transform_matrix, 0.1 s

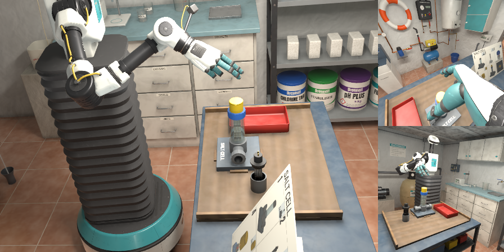R 526 -452 344, 55 31 -78, 55 -83 7, 96, tips 15 -12 123, 24 105 124, 6 106 125, -10 40 66, -21 39 60. Base. Camera 439 -1656 949, -3 83 -56, 99 -2 -10
matrix: 0.624 0.552 0.553 0.526 0.465 -0.831 0.305 -0.452 0.628 0.066 -0.775 0.344; gripper: 0.096; thumb: 0.015 -0.012 0.123; index: 0.024 0.105 0.124; middle: 0.006 0.106 0.125; ring: -0.010 0.040 0.066; little: -0.021 0.039 0.060
base: 0.000 0.000 0.000

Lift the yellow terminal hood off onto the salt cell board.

matrix: 0.647 0.520 0.558 0.528 0.415 -0.854 0.315 -0.451 0.640 0.028 -0.768 0.330; index: 0.023 0.106 0.124; ring: -0.011 0.040 0.066; little: -0.021 0.039 0.059
